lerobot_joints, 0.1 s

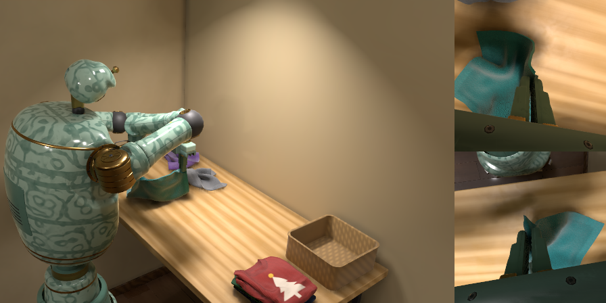R joints 111 -7 -107 102 127 -83 121, 316 89 154, -6 -2 -100, -10 99 -1, 6. L joints 77 16 -67 84 116 -130 -71, 521 71 148, -1 0 -100, 1 -100 0, 4. Torso joints 318. Base. Camera -485 -1358 1041, 59 69 -42, 77 -63 6
{"right_j1.pos": 110.7, "right_j2.pos": -6.7, "right_j3.pos": -106.9, "right_j4.pos": 101.8, "right_j5.pos": 127.0, "right_j6.pos": -82.6, "right_j7.pos": 121.3, "right_grip.pos": 6, "left_j1.pos": 77.3, "left_j2.pos": 16.5, "left_j3.pos": -67.2, "left_j4.pos": 83.9, "left_j5.pos": 115.6, "left_j6.pos": -130.4, "left_j7.pos": -71.4, "left_grip.pos": 4, "t1.pos": 317.8, "forward.pos": 0.0, "left.pos": 0.0, "turn_left.pos": 0.0}

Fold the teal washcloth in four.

{"right_j1.pos": 115.3, "right_j2.pos": -2.9, "right_j3.pos": -105.1, "right_j4.pos": 105.9, "right_j5.pos": 129.5, "right_j6.pos": -83.3, "right_j7.pos": 123.0, "right_grip.pos": 6, "left_j1.pos": 82.2, "left_j2.pos": 14.5, "left_j3.pos": -67.9, "left_j4.pos": 80.5, "left_j5.pos": 120.4, "left_j6.pos": -132.3, "left_j7.pos": -70.4, "left_grip.pos": 0, "t1.pos": 317.8, "forward.pos": 0.0, "left.pos": 0.1, "turn_left.pos": 0.0}
